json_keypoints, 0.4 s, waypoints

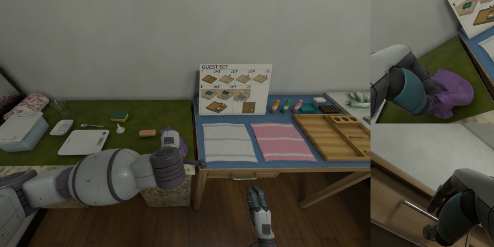R 465 -312 656, 97 1 -24, 24 0 97, 26, tips 21 35 153, 30 81 154, 5 81 154. L 574 53 861, 27 5 -96, -95 -16 -27, 0, tips 18 -45 153, 30 -62 155, 6 -65 156. Base. Head 0 46. Camera 217 0 1393, 70 0 -72, 0 -100 0
{"right": {"points": [348.8, -312.9, 685.0, 459.8, -311.8, 633.8, 470.8, -311.8, 678.5], "thumb": [21.5, 34.5, 153.1], "index": [29.7, 81.1, 154.5], "middle": [5.4, 80.9, 154.1]}, "left": {"points": [542.0, 46.2, 976.2, 564.4, 51.0, 858.0, 583.4, 54.2, 863.4], "thumb": [18.4, -45.1, 153.4], "index": [30.4, -62.5, 154.9], "middle": [5.7, -64.7, 155.6]}, "base": [0.0, 0.0, 0.000], "head": [-0.002, 0.800]}

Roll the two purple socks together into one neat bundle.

{"right": {"points": [348.2, -312.7, 685.8, 459.3, -311.7, 634.9, 470.2, -311.7, 679.1], "thumb": [21.8, 35.1, 153.2], "index": [30.4, 82.2, 154.3], "middle": [4.9, 82.5, 154.3]}, "left": {"points": [599.3, 74.7, 1061.4, 609.4, 75.3, 941.4, 629.0, 73.1, 944.7], "thumb": [24.0, -73.3, 142.9], "index": [28.0, -42.9, 146.3], "middle": [6.6, -54.3, 150.3]}, "base": [0.2, 0.3, 0.000]}
